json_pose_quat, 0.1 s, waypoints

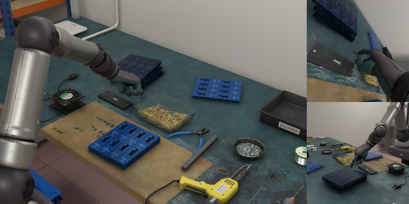R 633 179 22, -5 -25 -97, 98 -18 0, 0, tips 33 78 94, 29 110 121, 5 40 64, -10 38 58, -22 37 55. Base. Camera -263 -746 821, 63 57 -53, 67 -74 -1
{"arm": {"position": [0.633, 0.179, 0.022], "rotation": [0.083, 0.761, 0.636, -0.100], "gripper": 0.000, "thumb": [0.033, 0.078, 0.094], "index": [0.029, 0.110, 0.121], "middle": [0.005, 0.040, 0.064], "ring": [-0.010, 0.038, 0.058], "little": [-0.022, 0.037, 0.055]}, "base": [0.000, 0.000, 0.000]}

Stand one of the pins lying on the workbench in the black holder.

{"arm": {"position": [0.649, 0.191, 0.076], "rotation": [0.087, 0.760, 0.635, -0.103], "thumb": [0.034, 0.078, 0.095], "index": [0.028, 0.110, 0.121], "ring": [-0.010, 0.037, 0.059]}}
